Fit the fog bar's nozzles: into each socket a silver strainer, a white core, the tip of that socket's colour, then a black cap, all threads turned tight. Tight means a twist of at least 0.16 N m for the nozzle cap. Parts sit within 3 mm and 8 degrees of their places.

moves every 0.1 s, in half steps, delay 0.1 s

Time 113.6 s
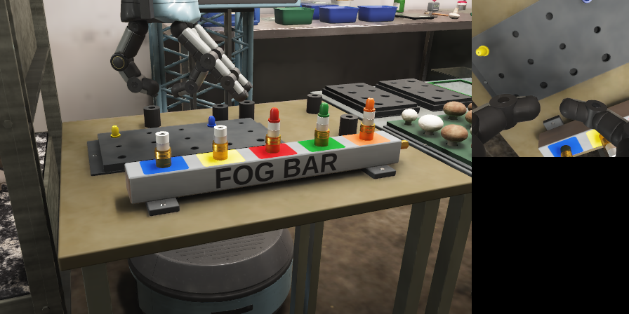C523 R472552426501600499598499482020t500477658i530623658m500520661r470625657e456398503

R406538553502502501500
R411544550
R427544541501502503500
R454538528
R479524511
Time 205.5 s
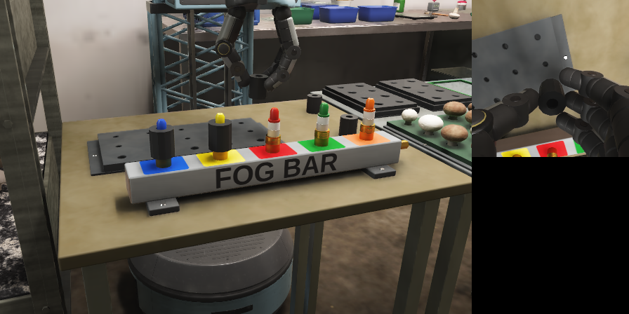C523 R512547441500600500600500509028t500475676i530518677m500526679r470519677e462395505

R504484448498406499500
R504482448498406499500t500506498m500490497e452546474
R507484447498406499500i500501500r500501500e455550473
R505484444499408502500t500505498m500491497e462552471
R505486444499410502500
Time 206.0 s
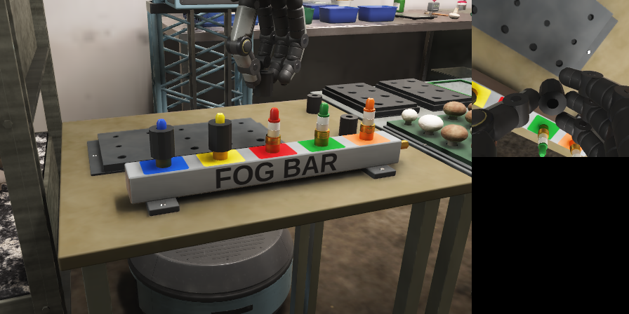C523 R513543428500600501561499579028t500476676i530518677m500527679r470518677e450406498

R508484443497412501500t500505499m500489497
R507486441498414499500t500506498i500499500
R506484436498416499500t500508498m500488497r500499500
R506486432499418502500e491560467
R506488432499424502500
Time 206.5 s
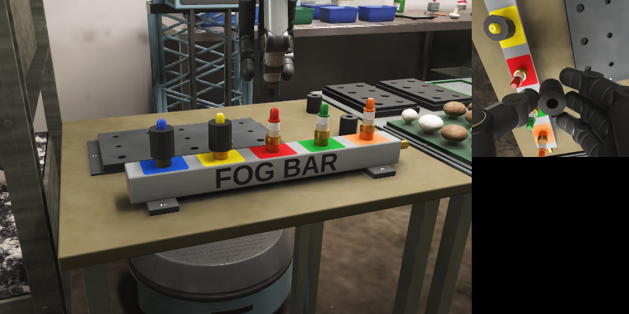C523 R515539413500600501488499599028t500475676i530518677m500526679r470519677e444419491

R505494444497442501500t500507498m500489497
R504498461498462499500t500506498m500490497
R502500482t500505498i500501500r500501500
Rt500504499m500491497
Rr500502500
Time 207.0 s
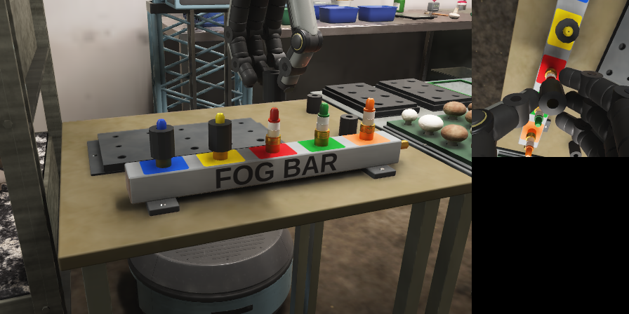C523 R516538401500600501446499584028t500476676i530518677m500527679r470518677e445430485

Rm500490497r500501500
Rt500506498m500489497
R500506500501498503500t500507498r500499500
R500514500503498503500i500499500
R502524501505500504500
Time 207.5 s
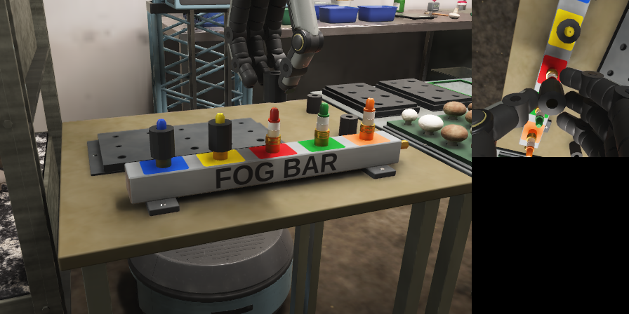C523 R516538401500600501446499584028t500475676i530519677m500526679r470520677e445430485

R500530500
R500530500
R500530500t500506498i500501500m500490497
R500528500
R500526500t500505498m500491497r500501500
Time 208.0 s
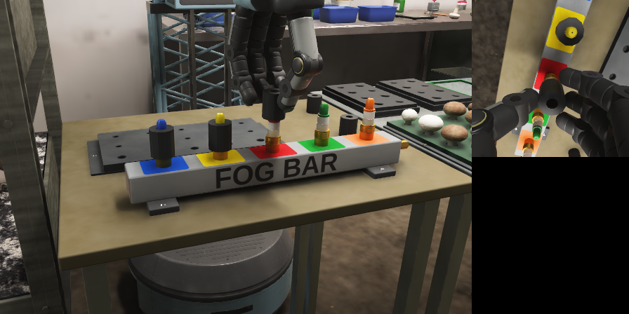C523 R516545401498600503446496584028t500475676i530518677m500526679r470519677e447433482

R500522500m500490497e496518492
R500518500
R498514499t500507498i500499500m500489497r500499500
R499510502t500509498i500498500m500488497
R501506503t500510497r500498499
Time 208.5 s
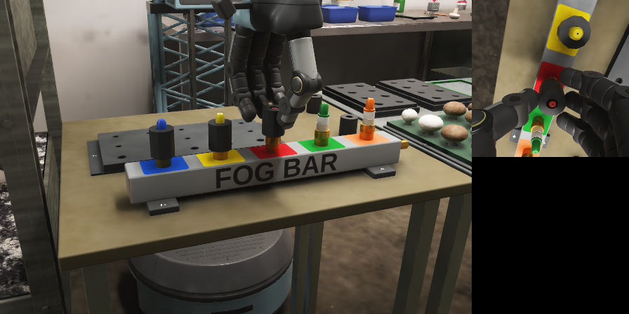C523 R516551401498600503446496584028t500475676i530519677m500526679r470520677e447437481

hold
Rt500507498m500489497r500499500
R500500500t500506499i500501500r500501501
Rt500504499m500490497
R498500499502506501500t500503499i500502500r500502500
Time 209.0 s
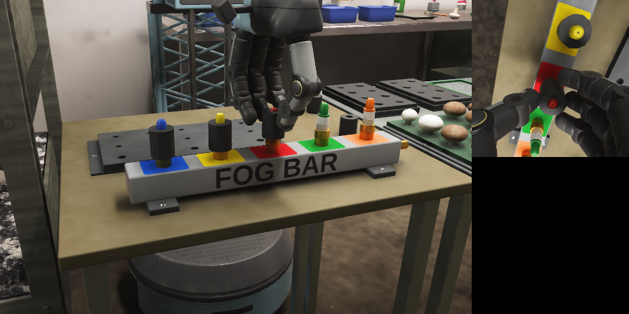C523 R516552401498600503446497584028t500476676i530517677m500527679r470518677e447437480

R497500501500526500500m500491497r500502500
R499502502500550500500t500503499i500502501m500492498
R499500504501574498500t500504499m500491498e530462507
R499500502501588498500t500508498i500499500m500491498r500499500
R499498502500594500500t500509497m500491497r500498500
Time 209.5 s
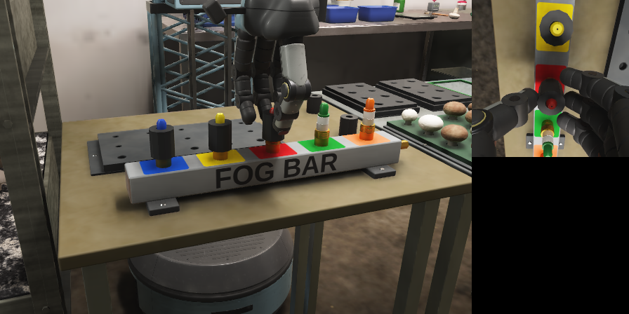C523 R515552401499600504475496597028t500474676i530520677m500525679r470520677e449434481

R499500502500596500500
R499500502501598498500r500499500
R501498503501598498500t500508498m500491498
R501500503500598500500t500507498
R503500503500598500500
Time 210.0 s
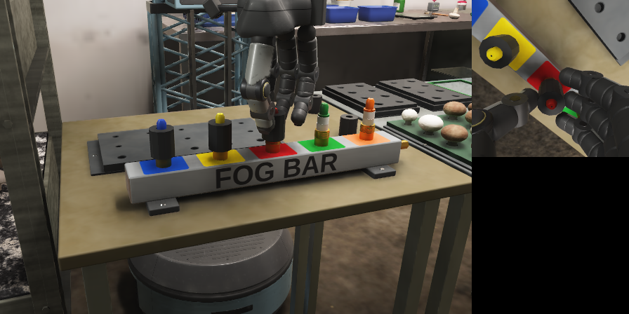C523 R515552401502600503556497583028t500475676i530518677m500525679r470519677e457425483

R503500503500598500500i500501500m500492498r500501500
R501500503500598500500t500506498
R501500503500598500500e535476509
R501500503500598500500
R502500501500598500500t500508498m500492497
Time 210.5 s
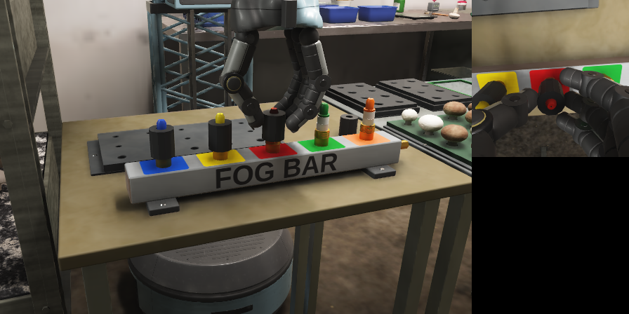C523 R515552401502600500599498512028t500474676i530519677m500525679r470519677e466417485

R502500501500600500500i500499500m500491497r500499500
R502500501500600500500t500509498
R502500501500602500500
R502500501500602500500
R502500501500602500500t500507498m500492498r500501500
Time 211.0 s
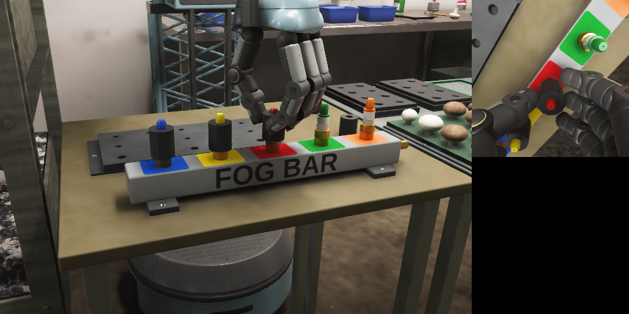C523 R516551401502600498573498431028t500475676i530518677m500525679r470519677e478412488

R502502501500602500500t500505498i500501500e547490506
R500502500502604501500m500492498
R500502500502604501500t500504499r500501501
R500502500500602500500t500505499r500501500
R500500500500602500500t500507498i500499500m500490497r500499500
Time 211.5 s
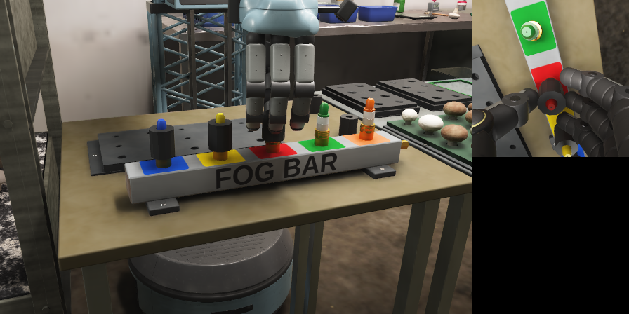C523 R516551401500600499491499400028t500475676i530519677m500526679r470520677e491409489

R498502499500606500500
R498502499500608500500m500491498r500499500
R497500501500608500500t500506498m500492498
R497502501500608500500i500501500r500501500
R497502501500608500500t500505498e544508503
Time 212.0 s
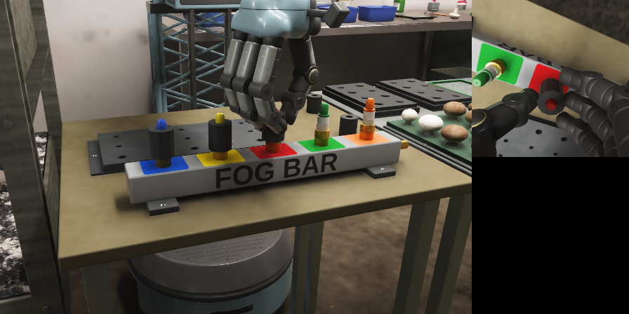C523 R517551401499600499415499447028t500475676i530518677m500526679r470519677e504409491

R497502501500608500500
R497502501500608500500
R497502501500608500500t500509498i500499500m500491498r500499500
R499502502500606500500t500511497i500498500r500498500
R497502501500604500500t500512496i500498499m500491497r500498499
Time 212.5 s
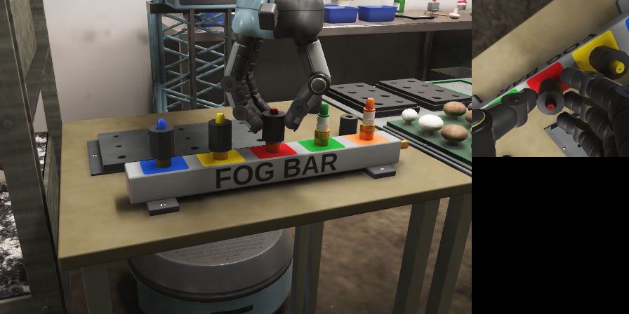C523 R517551400499600500407500538028t500474676i530519677m500525679r470520677e516411492

R497502503500602500500
R497502503500602500500t500509498
R497502503500592500500t500508498i500501501m500492498r500501501e535512504
R499502504500578500500i500501501r500501501
R499500504500552500500t500504499m500496499
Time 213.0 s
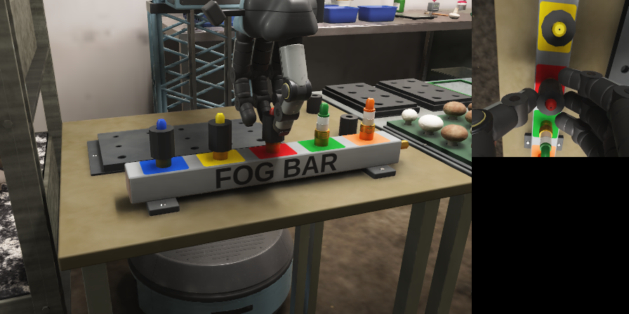C523 R517551400500600500470500595028t500474676i530517676m500525678r470518676e527415494

Rt500501500i500499499m500499500r500499499
Rt500500499i500500499m500501500r500500499
Rt500500499
R499500502t500500499i500502500m500501500r500502500
R499500502502500501500t500499500i500502500m500502500r500503500
Rt500496500i500507501m500505500r500507501
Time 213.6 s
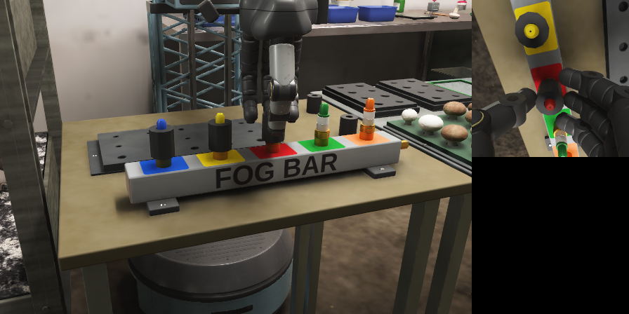C523 R517551400500600500493500600031t500472676i530518676m500526679r470519676e529415494

Rt500494500i500509501r500509501
Rt500495499i500509501r500508501
Rt500498499m500501499
R501500498500494500500t500501500i500504501r500503501
R501498498500472500500
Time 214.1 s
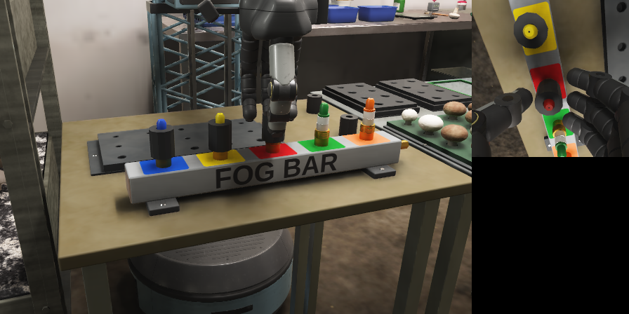C523 R517551400500600500493500600041t500466676i530528677m500530679r470528677e530416494

R498496499500446500500t500501500
R498496499500422500500
R500496500500406500500
R502496501501400498500
R500498500501398498500
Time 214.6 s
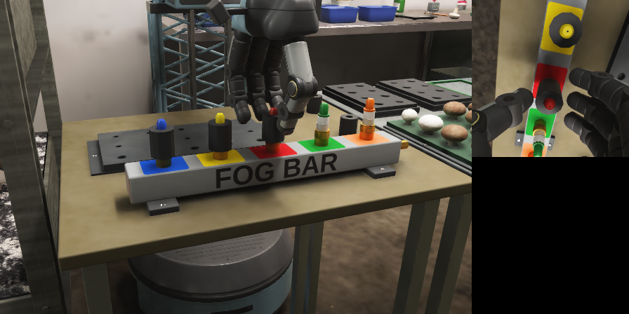C523 R517550400500600500446500584039t500468676i530530678m500530678r470530678e524413494

R498500499501398498500
R500500500500396500500
R502498501498394499500
R501498503499394497500e444490495
R499498502501394498500
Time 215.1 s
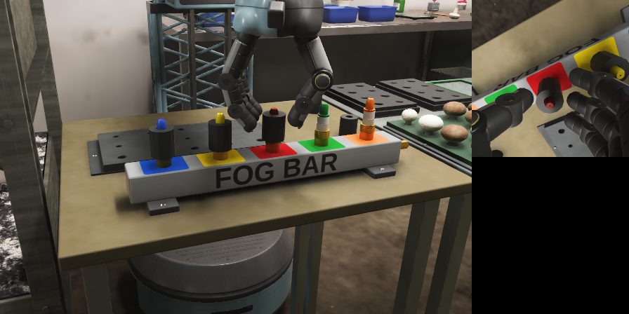C523 R517550400499600500400499509040t500468676i530530678m500530678r470530678e513410492

R498500499500394500500
R501498498500394500500
R500500500500394500500
R498498499500394500500
R500500500500394500500e444502490
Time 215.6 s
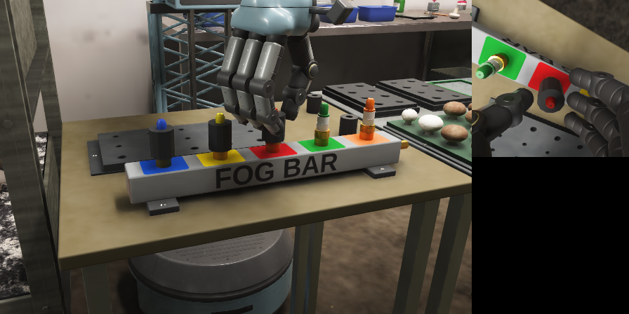C523 R516550401500600500433500425040t500468676i530530678m500530678r470530678e500409490

R502498501500394500500
R500500500501394498500
R499500502502394501500
R500500500500394500500
R500500500500394500500
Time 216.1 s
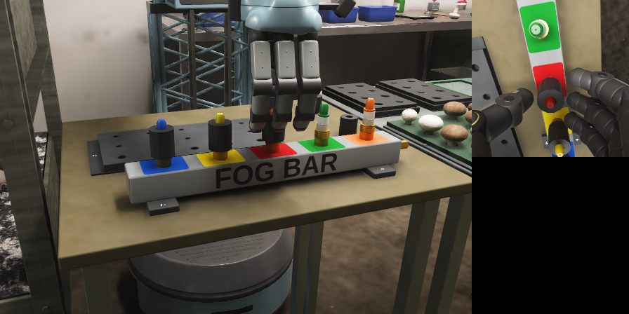C523 R516550401500600500520500402040t500468676i530530678m500530678r470530678e487410488

R498500499500396500500
R500500500500398500500
R502500501500398500500
R499500502500398500500
R497500501500398500500e450520492
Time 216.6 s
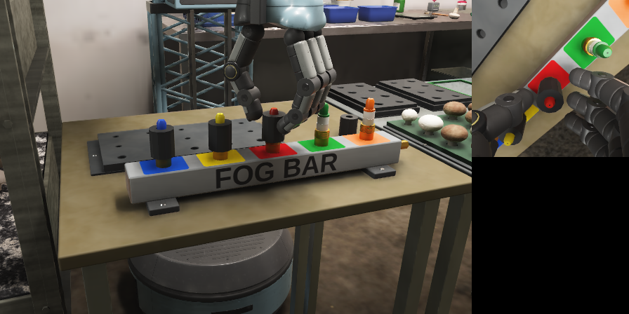C523 R516551401500600500590500456040t500468676i530530678m500530678r470530678e476413487

R500498500500398500500
R500498500499400502500
R500500500499400502500
R500500500500400500500
R500500500500402500500e456528492
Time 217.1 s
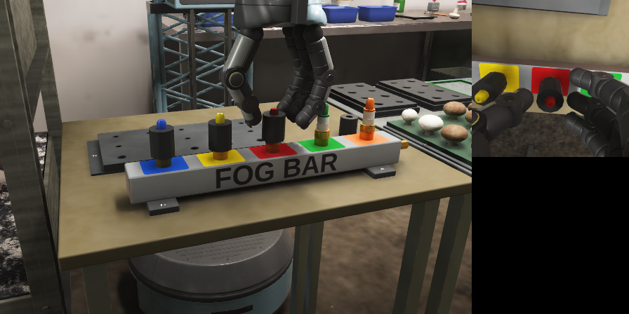C523 R516551401500600500591500542040t500468676i530530678m500530678r470530678e465418485

R498502499500404500500
R500502500499404502500
R500502500499402502500
R500502500499402502500e446548491
R500502500500406500500t500502500i500498500m500499500r500498500e424574487
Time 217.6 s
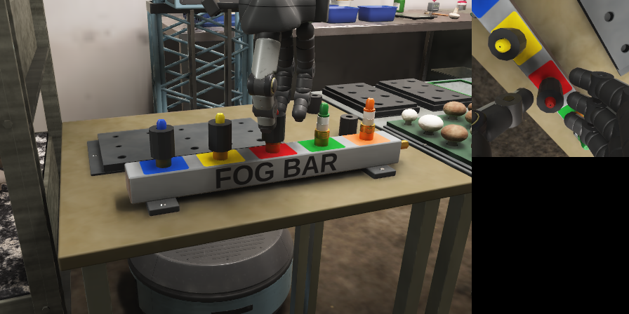C523 R515551401500600500527500596040t500468676i530530678m500530678r470530678e456424484

R498502499500418500500t500505500i500495500m500496500r500495500e433568490
R498500499500432500500r500495500
R502500501500460500500t500505500i500495500m500496500r500495500
R500500500500484500500t500505500i500495500m500496500r500495500
Rt500499500m500496500
